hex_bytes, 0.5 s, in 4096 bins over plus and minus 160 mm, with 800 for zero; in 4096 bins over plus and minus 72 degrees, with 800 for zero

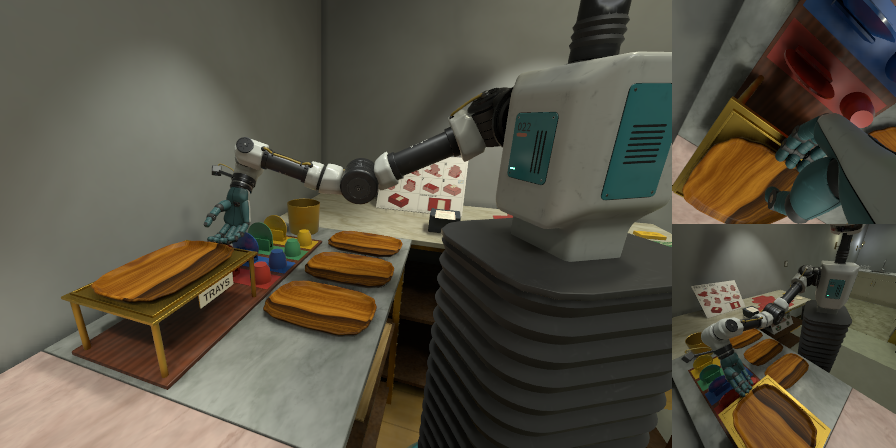R -307 273 729, -32 24 -91, 8 97 23, 30, tips 15 24 124, 21 69 125, 4 69 125, -12 70 121, -27 71 110. Base. Camera 445, 1 32 95, 100 -2 0

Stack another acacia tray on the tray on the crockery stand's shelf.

77F7AE6547638A68601D27FC6AA80580095D8058009668058009568037FB9467DB800800800
